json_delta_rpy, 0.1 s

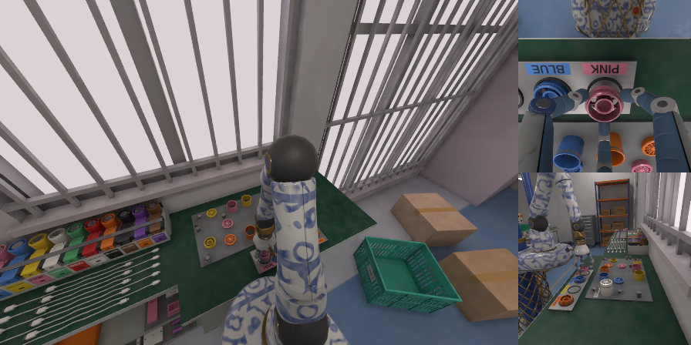R 338 -54 802, 0 0 -100, 50 86 0, 51, tips 0 -33 147, 28 16 146, -29 17 147. Base. Camera 18 116 1549, 70 -32 -63, -42 -91 0

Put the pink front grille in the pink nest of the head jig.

{"arm": {"position": {"x": -0.5, "y": 0.0, "z": -4.4}, "grip": 0.25}}
